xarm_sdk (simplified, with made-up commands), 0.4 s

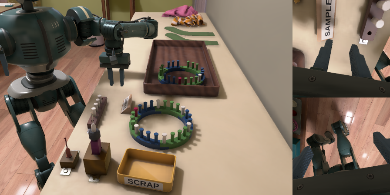R 294 -252 227, 0 0 -100, -28 -96 0, 110. L 395 165 98, 0 1 -100, -76 -65 -1, 32. Base. Camera 1136 -317 554, -65 56 -52, 65 76 0
right.set_servo_cartesian([293.7, -251.7, 227.5, 180.0, -0.1, -16.3])
right.set_gripper_position(850)
left.set_servo_cartesian([394.6, 164.6, 97.7, -179.6, 0.2, -49.5])
left.set_gripper_position(250)
base.move(0.0, 0.0, 0.0)

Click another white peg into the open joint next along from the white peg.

right.set_servo_cartesian([293.8, -251.8, 227.3, 180.0, -0.1, -16.3])
left.set_servo_cartesian([372.1, 100.0, 87.8, -180.0, 0.2, -43.9])
base.move(0.2, -0.1, 0.0)
